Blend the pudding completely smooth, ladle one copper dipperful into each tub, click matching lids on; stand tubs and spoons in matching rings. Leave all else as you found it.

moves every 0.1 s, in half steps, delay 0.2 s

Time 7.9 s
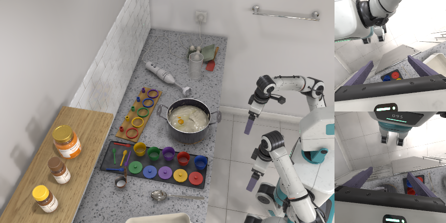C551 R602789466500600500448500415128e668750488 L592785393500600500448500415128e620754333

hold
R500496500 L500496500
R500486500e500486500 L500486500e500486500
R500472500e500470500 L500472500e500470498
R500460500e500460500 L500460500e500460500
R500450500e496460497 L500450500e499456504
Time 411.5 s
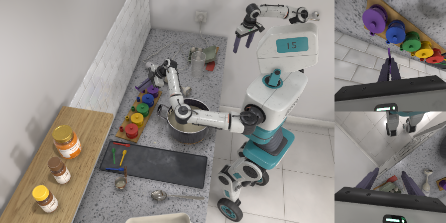C551 R610786603496600506414500450085e684738615 L457819555430571504520525405006e519786480

L503514557485530516500
L503516553485530516500
L504516551483528516500
L504516551483528516500
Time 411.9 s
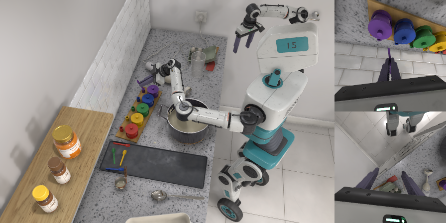C551 R610786603496600506414500450085e684738615 L458822567423563511497514401006e521788485

L504516547486526514500
L503512533490520511500
L503508521495512505500
hold
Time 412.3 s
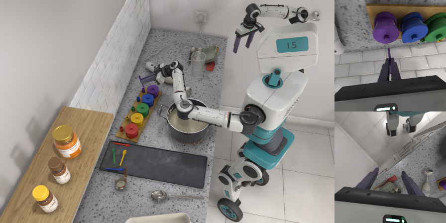C551 R610786603496600506414500450085e684738615 L459825577420557519478501403006e522790489

L500500502
L498498500500500500500
hold
L500502500
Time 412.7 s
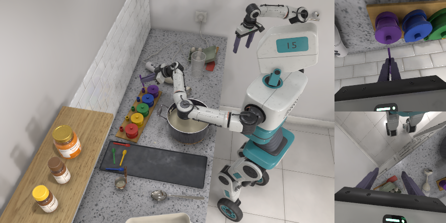C551 R610786603496600506414500450085e684738615 L459826578420557521475501403006e522790489

L500510500e500498498
L500520500
L498524500
L498526500
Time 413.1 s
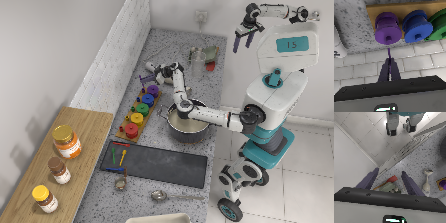C551 R610786603496600506414500450085e684737615 L459828578420557520476500403006e522790489

L498520500
L498514500500500502500
L498508502501500504500
L500506502503500509500
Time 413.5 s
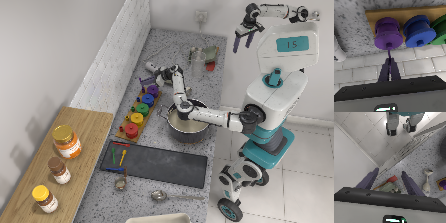C551 R610786603496600506414500450085e684737615 L459832578420556520476500403006e522792489

L504506499504500515500
L509508497505500519500
L511510498505500521500
L511514498505500519500
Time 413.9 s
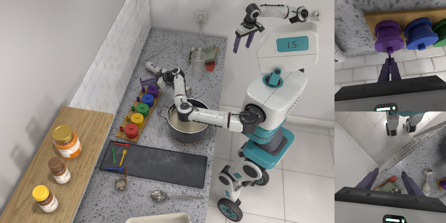C551 R610786603496600506414500450085e684737615 L459833578414547522476501403006e522795488

L506508499504500513500
L502504500
hold
hold
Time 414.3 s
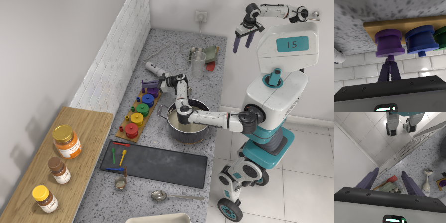C551 R610786603496600506414500450085e684737615 L461836577410538523476500403006e523799488

hold
hold
hold
L502504500
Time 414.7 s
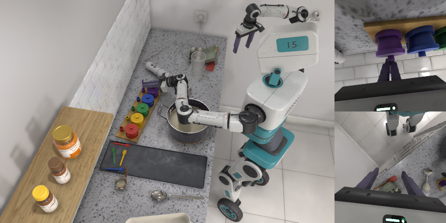C551 R610786603496600506414500450085e684737615 L461836577410538523476500403006e523799488

L502508500500500502519
L500508500
L500504500
hold
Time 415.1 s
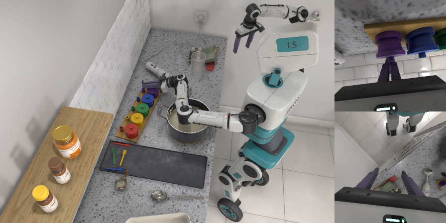C551 R610786603496600506414500450085e684737615 L461837577410537523476500403017e523799488

L502500498
L511492496e497488495
L521482493500500498500
L533464481497502495500
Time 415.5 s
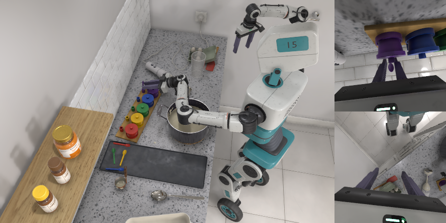C551 R610786603496600506414500450085e684737615 L462836577410537523476500403025e523799488

L542452468494504489500
L533444449491506482500
L519444432485510477500
L507452420482514473500
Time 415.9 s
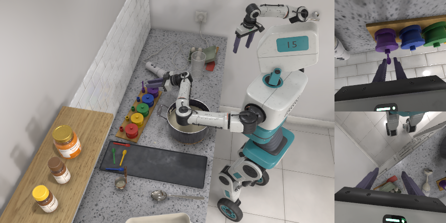C551 R610786603496600506414500450085e684737615 L469827570414545524473498404025e520793479

L500466415480516472500e492456412
L492478410478518474500
L490488409478520474500
L488496411478520476500
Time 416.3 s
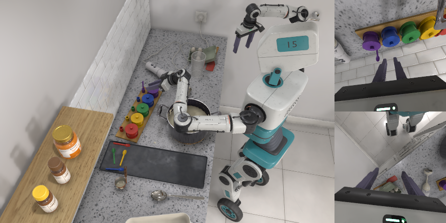C551 R610786603496600506414500450085e684736615 L470819552427564525460491409025e518784460

L488500413477522478500
L487506419477522480500
L488510423475524482500
L488514425474524484500
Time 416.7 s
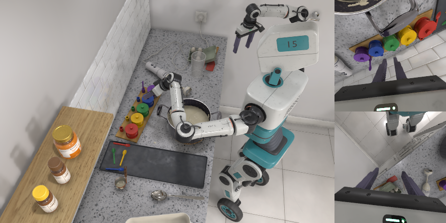C551 R610786603496600506414500450085e684737615 L467819533444579524444484419025e520781445

L486516427474524484500
L486516427474524484500
L486516427474526486492
L486516427474526486500
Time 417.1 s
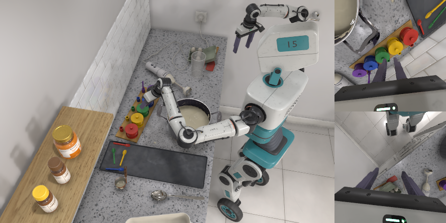C551 R610786603496600506414500450085e684737615 L464822517458589517427479435025e522781439

L485516429474524486500
L487516433474524486500
L486518437474524488500
L485520441471524489500e498490510
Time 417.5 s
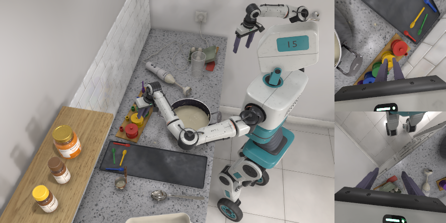C551 R610786603496600506414500450085e684737615 L461825501471595507414477454017e522780438

L485520441471524491500
L485518441471524491500
L485520441471524491500
L485520443471526491500
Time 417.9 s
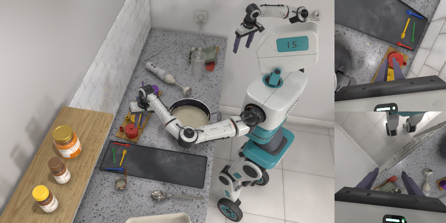C551 R610786603496600506414499450085e684737615 L458830488478597491406477476017e522779440

L485518443471526489500
L483518444471524491500
L482520446471522491500
L484520449471522491500
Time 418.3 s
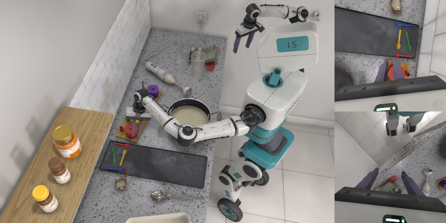C551 R610786603496600506414500450085e684737615 L454834476482595474402481499017e521780443

L484520451469524493500
L483520453469524493500
L483520455471522493500
L483518457472520495500
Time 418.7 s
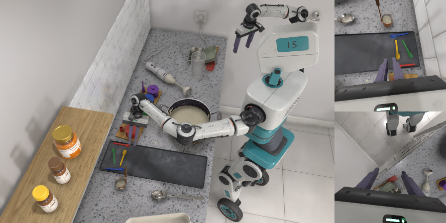C551 R610786603496600506414500450085e684737615 L451838465482588456403490520017e520781446

L484516461474518496500
L488512472480514497500
L492506485488508498500
hold
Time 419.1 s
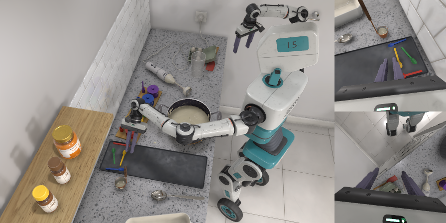C551 R610786603496600506414500450085e684737615 L447842457478579443406499534017e520783447

L500500498
L500500500500500500500
L500500500
L498502500
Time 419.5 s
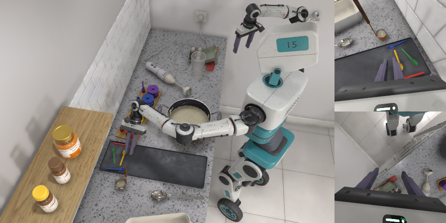C551 R610786603496600506414500450085e684737615 L447842456478578442406500535017e520783447

L488506500
L474512500
L460520499
L456526499
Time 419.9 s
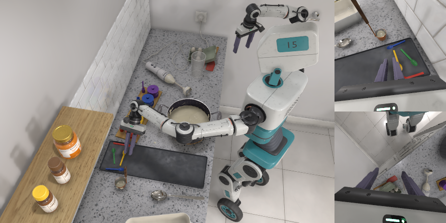C551 R610786603496600506414500450085e684737615 L444843456478578442406500535017e519784450

L470528499
L488528500
L496522499
L498514500
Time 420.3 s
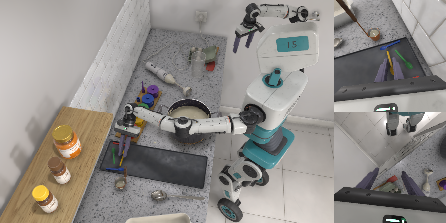C551 R610786603496600506414500450085e684737615 L438849455479578442406500535017e518787459

hold
hold
hold
L500500500500500500483
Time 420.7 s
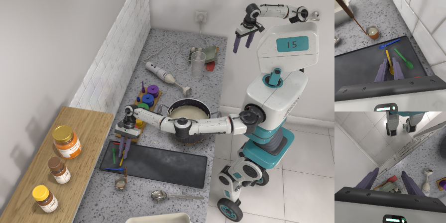C551 R610786603496600506414500450085e684737615 L438851455478578442406500535017e518788459

hold
hold
hold
hold
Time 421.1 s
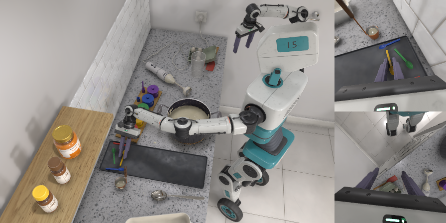C551 R610786603496600506414500450085e684737615 L438851455478578442406500535006e518788459

hold
hold
hold
L500490502502500500500
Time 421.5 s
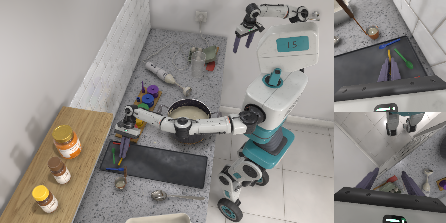C551 R610786603496600506414500450085e684737615 L438851455478578442406500535006e518788459

L501478506504498501500
L502464514510494504500e499476494
L504458525517488507500e501470492
L505460533523484508500
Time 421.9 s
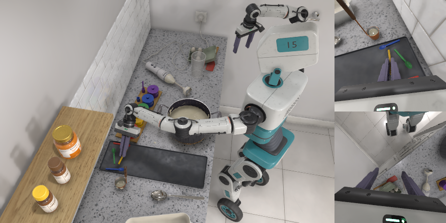C551 R610786603496600506414500450085e684737615 L438847457478580444406497533006e518786458

L506466539527480510500
L505468543529478511500
L503468545529480509500
L503468545527480508500
